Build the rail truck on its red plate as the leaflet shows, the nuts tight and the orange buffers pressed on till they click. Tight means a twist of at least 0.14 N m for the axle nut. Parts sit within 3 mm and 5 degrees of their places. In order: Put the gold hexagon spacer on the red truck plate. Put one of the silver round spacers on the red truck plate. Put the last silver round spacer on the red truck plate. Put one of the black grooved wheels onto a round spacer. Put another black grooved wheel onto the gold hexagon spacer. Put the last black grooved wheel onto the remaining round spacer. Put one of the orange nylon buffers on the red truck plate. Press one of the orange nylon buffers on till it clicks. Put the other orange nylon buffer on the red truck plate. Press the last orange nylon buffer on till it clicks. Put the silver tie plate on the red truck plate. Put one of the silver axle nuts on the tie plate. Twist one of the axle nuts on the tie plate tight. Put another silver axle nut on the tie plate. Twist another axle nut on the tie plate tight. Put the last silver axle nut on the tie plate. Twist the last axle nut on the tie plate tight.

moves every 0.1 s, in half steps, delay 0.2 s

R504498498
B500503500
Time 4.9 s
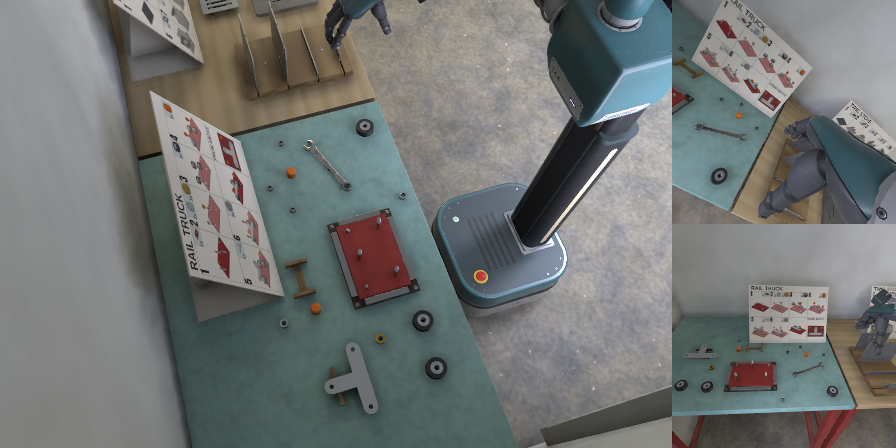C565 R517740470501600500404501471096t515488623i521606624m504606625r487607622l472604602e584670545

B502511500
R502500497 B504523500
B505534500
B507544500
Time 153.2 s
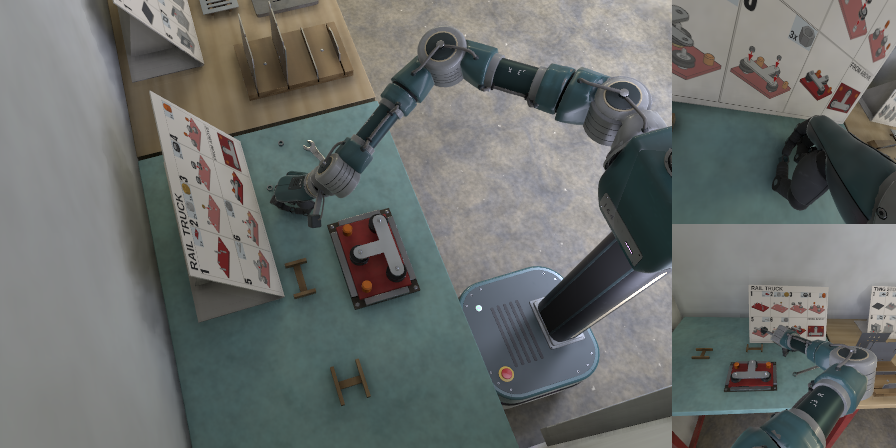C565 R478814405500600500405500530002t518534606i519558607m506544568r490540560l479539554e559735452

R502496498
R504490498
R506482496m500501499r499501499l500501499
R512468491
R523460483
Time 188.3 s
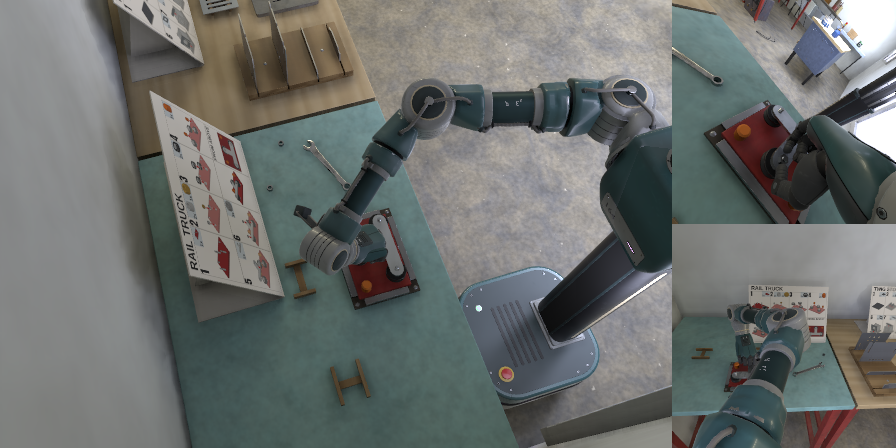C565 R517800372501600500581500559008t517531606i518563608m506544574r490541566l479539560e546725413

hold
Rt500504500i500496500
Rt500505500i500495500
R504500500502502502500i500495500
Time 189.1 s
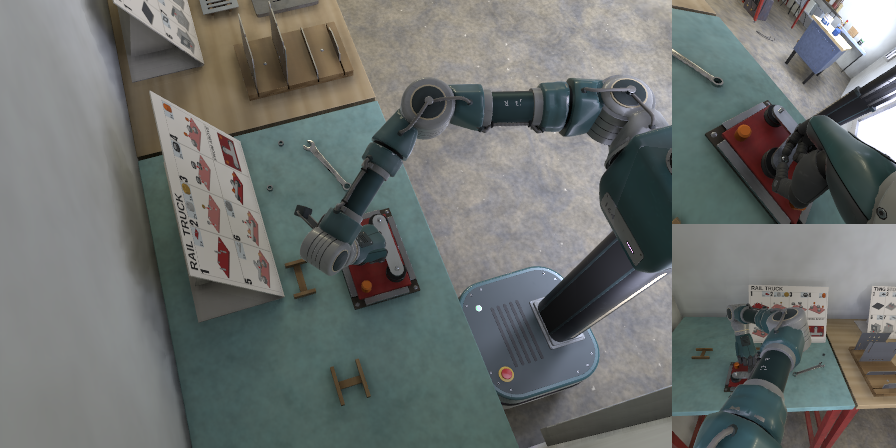C565 R517800372500600501581500558004t517532607i518558608m506544574r490541566l479539560e546725413

R502500498500528500500t501508496m500500497l501500497
R502498498500552500500t501508497i501492497m500500497r500500497
R502498498498580502500m500500497r500500497l501501497e501514530
R500500498498598502500t501508496i502492496m500500497
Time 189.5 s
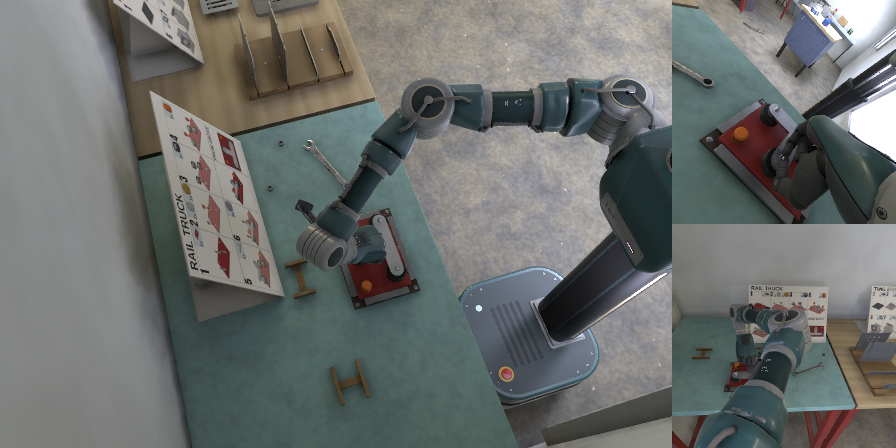C565 R517800372500600501592500540002t517534606i518558608m506544570r490541563l479539557e546727415

R500500498498606500500m500500497r500500497l500500498e513510567
R500500500498608500500m500500497l500500498
R500500500498608500500e522500589
R500500502498608500500m500500497r500501497l500501498
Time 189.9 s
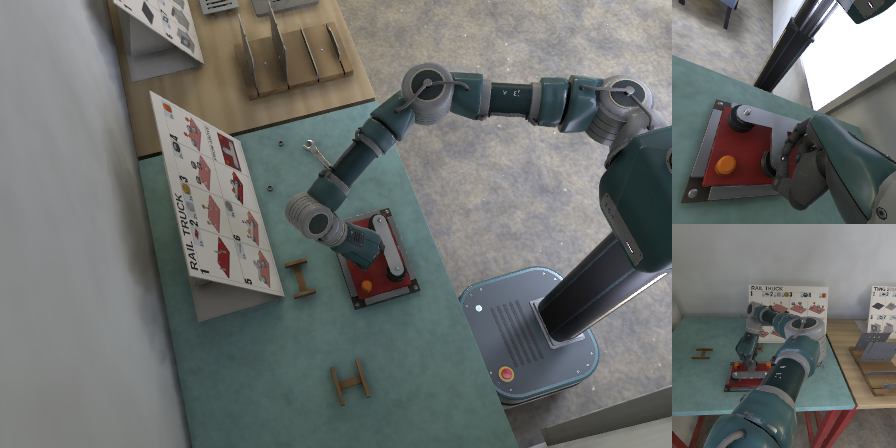C565 R516800372500600500594501467002t518534606i519558608m506544567r490541559l479540554e549728428

R500500502500608502500
R502500502500608502500e540486590
R502500502498608502500m500501499r500501499l500501499
R502500502496602502500e539470568
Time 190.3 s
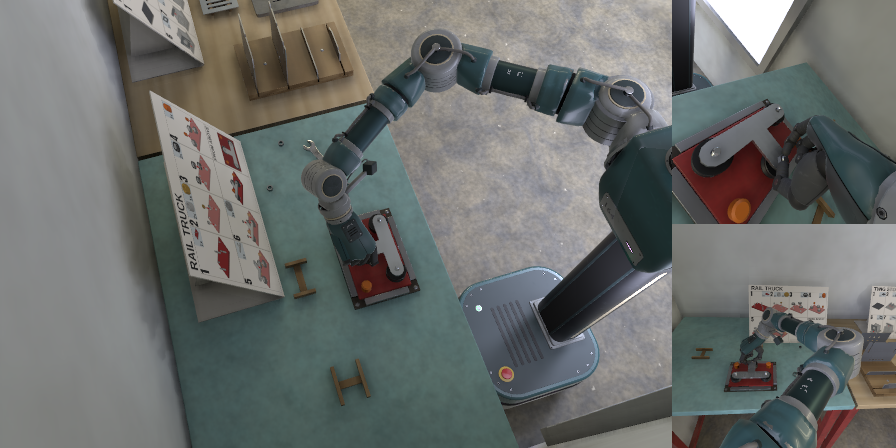C565 R516800372500600501542501409002t518534606i520558608m506544564r490541557l479541552e556726448

R502500502498582502500
R502500502500564502500
R502500502500558502500e506450506
R504500502498556500500
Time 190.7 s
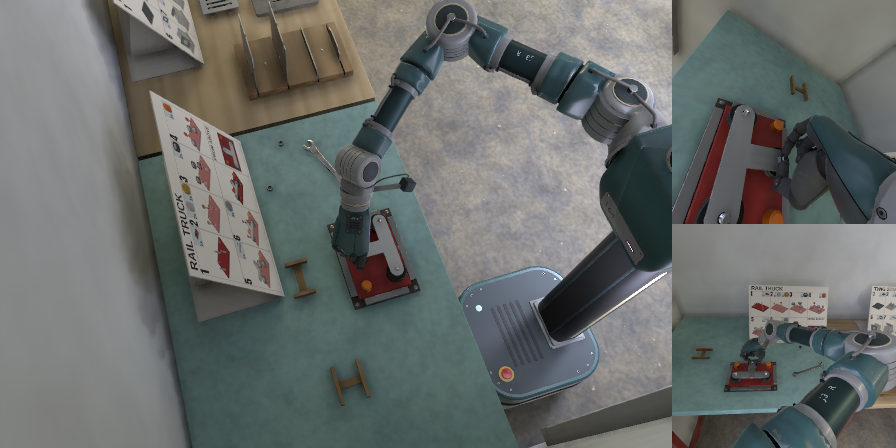C565 R515800372500600501480501402002t518534606i520558608m506545563r490542556l478542551e561720457

R504500500500552500500e504478504
R506500500500550500500e507514512
R506500500498550500500
R504500500500554500500
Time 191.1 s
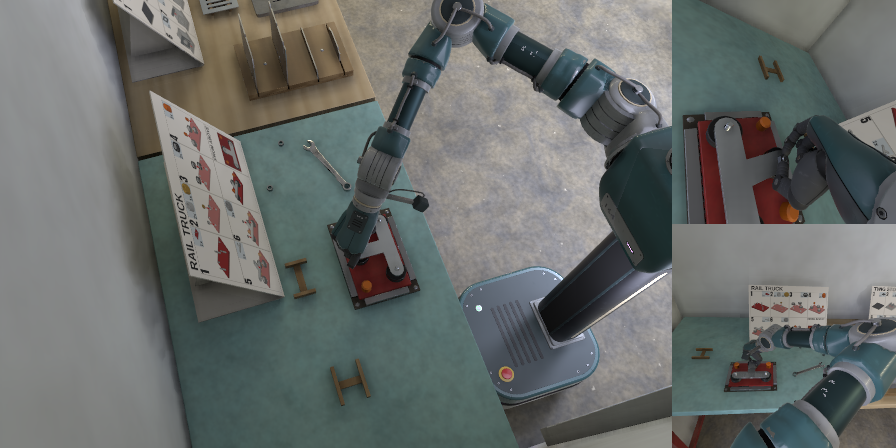C565 R516800373500600501445500417002t517534606i520558608m506545563r490542556l478542551e562714458

R506500500500566500500
R504500500500576500500
R504500500500588500500
R504498500500600500500e468522452
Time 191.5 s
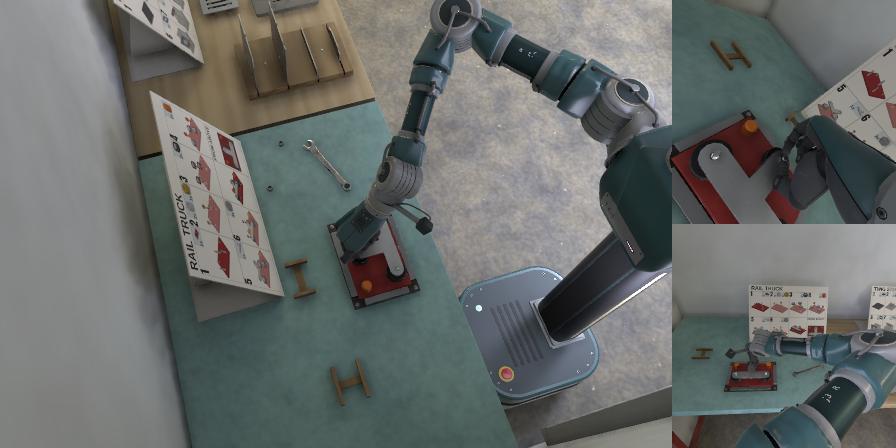C565 R516800373500600500413500451002t518534606i520558608m506545563r490542556l478542551e562720458

R504498500500606502500
R504498498500608502500e458520422
R504498498500608500500
R504498498500608500500t502507497i501491494r499501499e468526415
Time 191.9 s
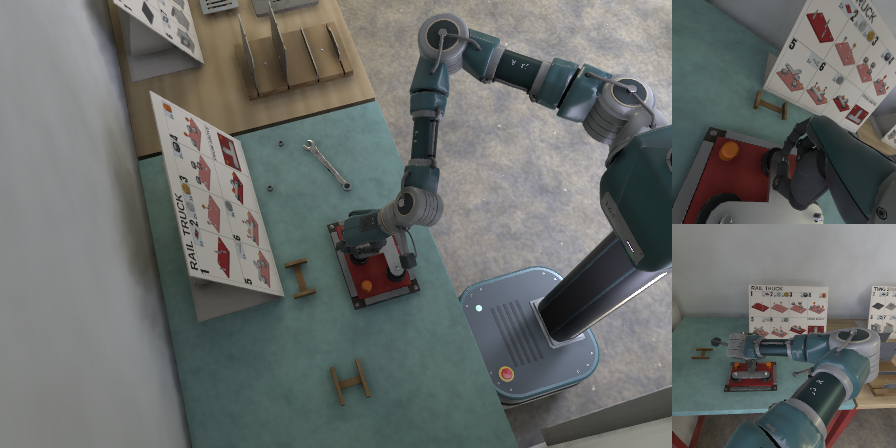C565 R516800373499600500401499514002t517534606i520558608m506545563r490542556l478542551e557724450

R504498498500610500500
R504500498500610498500e480522423
R506500498500608498500e480486423
R506500496500608498500e482458425
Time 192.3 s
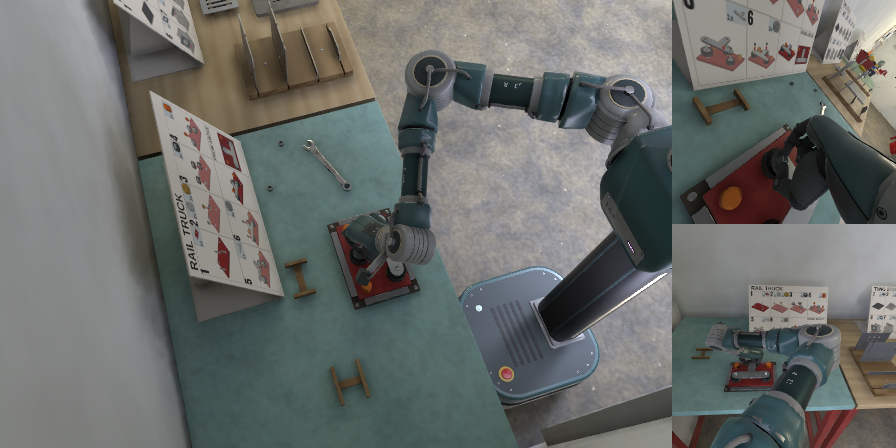C565 R517800373499600500449500586003t518534606i520557608m506545563r490543556l478542551e549731429

R504498496500586498500e489460442
R502498498500544498500
R502498498
hold
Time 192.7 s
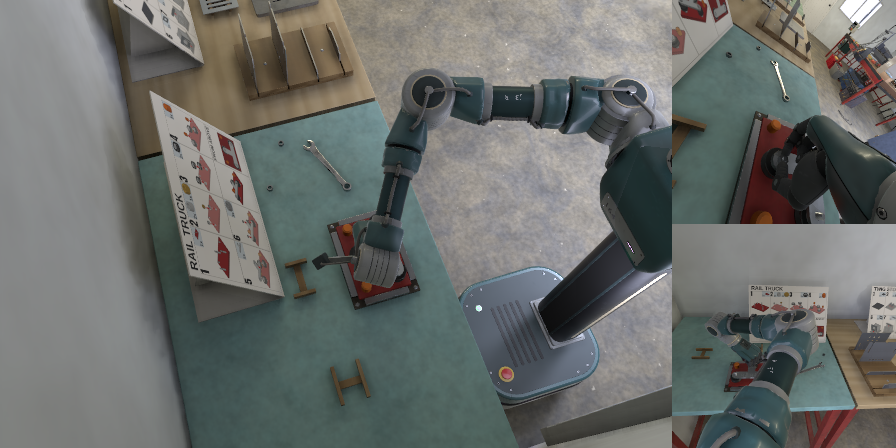C565 R517800373499600501505499600003t518534606i519557607m506545563r490543556l478542551e546724417

hold
Rt501504498i500496498
Rt499500500i500499500e498490492
R502498498500494500500t500499500i500501500
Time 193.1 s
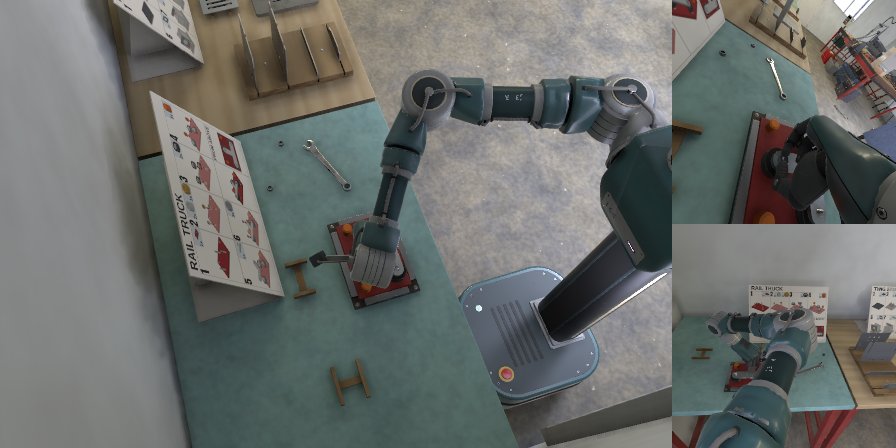C565 R517800373500600500505500600003t518534606i519557607m506545563r490543556l478542551e546724417

R502498500500482500500t500498500i500502500e498480500
R502498502500446500500t500497500i500502500
R502498502500412500500t500497500i500502500e506464536
R502500502502394500500e509478552
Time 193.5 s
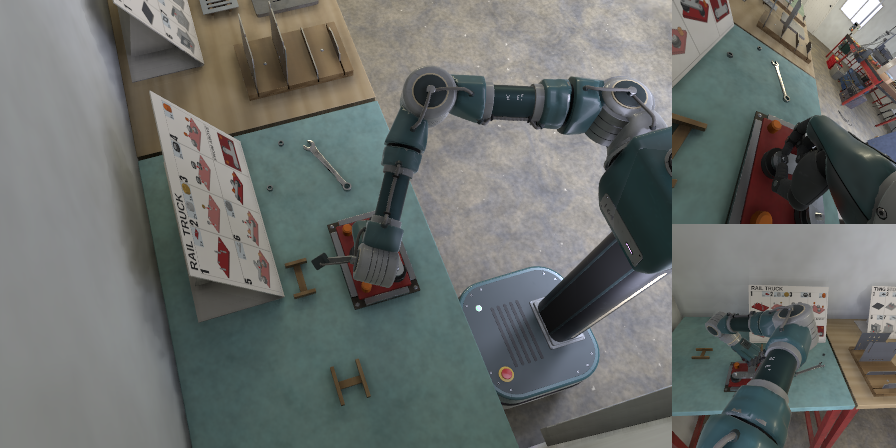C565 R517800373499600500486500599006t518532606i519560608m506545563r490543556l478542551e546720418

R500498500502392500500
R500500500502392500500t500501500i499502500m500499503r500499502l500499502
R500500498500390500500m500499507r500499504l501498503e526478581
R500498498500390500500m500498507r501497505l501498505
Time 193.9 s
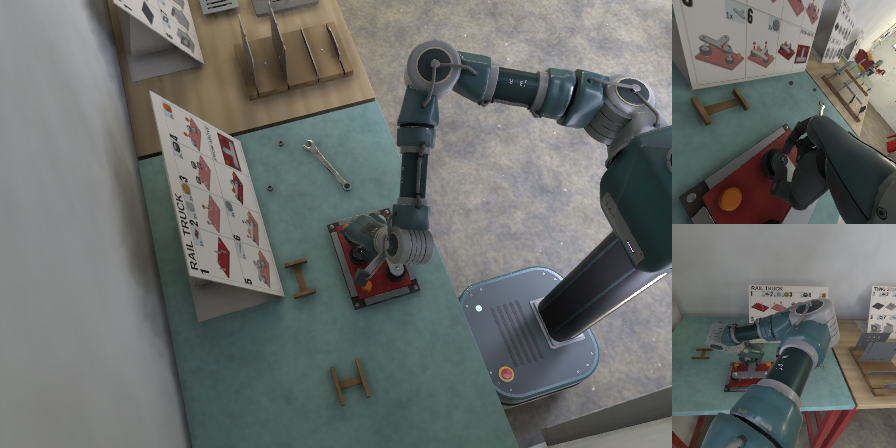C565 R516800373500600501420499560008t518530606i519561608m506544564r490542556l478541552e549715431

R502498498500390500500m500500506r500499506
R502498498500392500500m500500504r500500504e545512594
R500498498500394500500m500501503r500501503l500500502
R498500498500404500500m500500502r500500502
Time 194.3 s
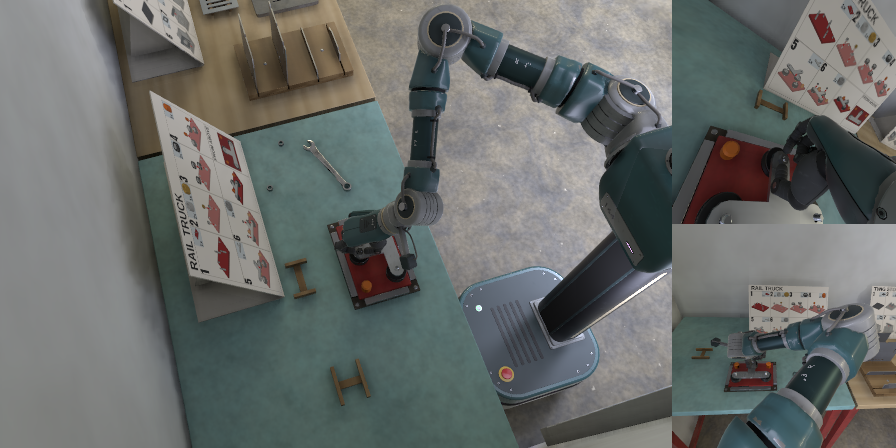C565 R516800373500600501401500483008t518531606i518563608m506543572r490540563l479539556e557713449

R498498496498416500500r500500502l500500502
R500498496498428498500m500500501e504454494
R500498498498444500500r500500501
R498496498498458500500l501500501e495464480
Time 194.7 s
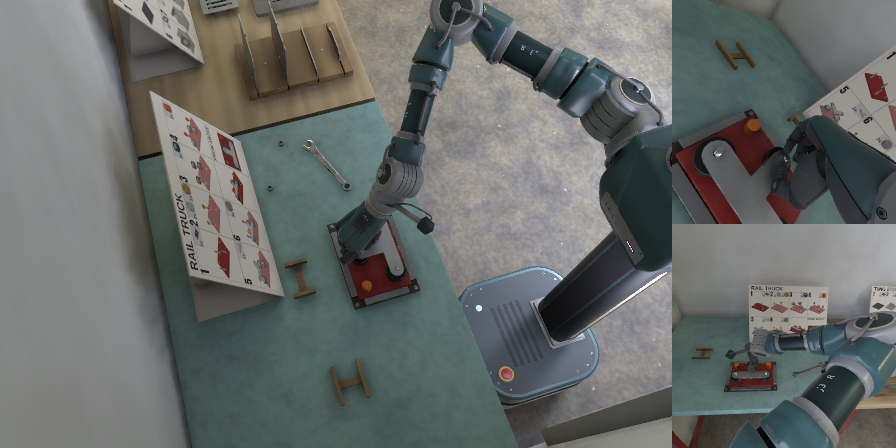C565 R516800373500600501431501427007t518531606i518563608m506543574r490541565l478539559e561708455

R498498500500466500500
R500498498500466502500e500526510
R504500498500464500500
R504500500500462500500e507566528
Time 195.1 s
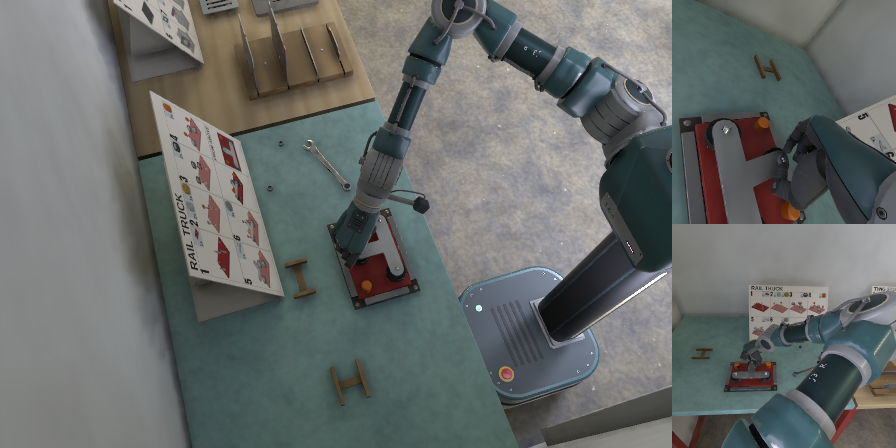C565 R515800372499600500455500411008t518531606i518563608m506543574r490541566l479539559e560705453

R504500498502450500500e505578520
R504500496502434500500
R504498496500424500500
R504498494500410500500e478562461
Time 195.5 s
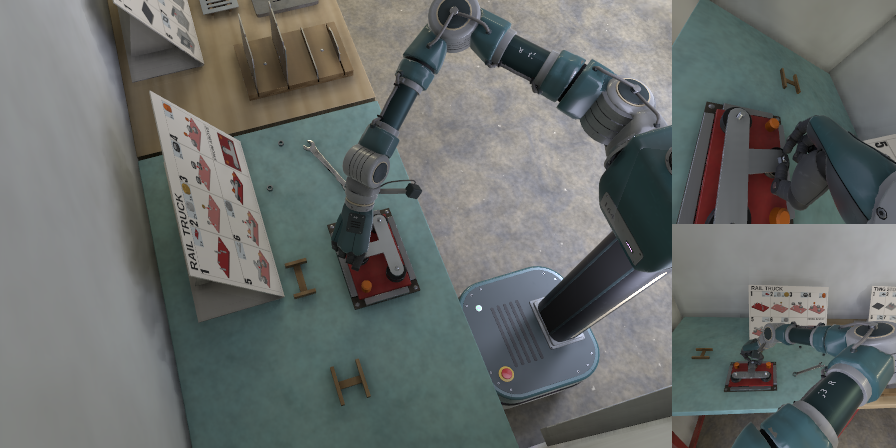C565 R516800373500600501490501401008t518531606i518563608m506543574r490541566l479539559e561720456

R504500496500396500500
R506502498502390500500e458528414
R506500496502390500500
R506498498502390500500
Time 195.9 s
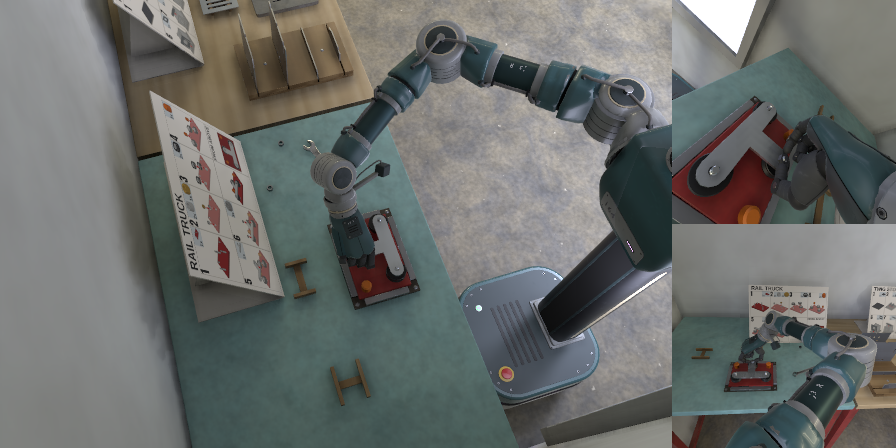C565 R516800372499600500558500419008t518531606i518563608m506543574r490541566l479539559e554729444

R506498500504390500500e469496397
R504498500504390502500e475480401
R502498500504390502500
R504498502504390502500
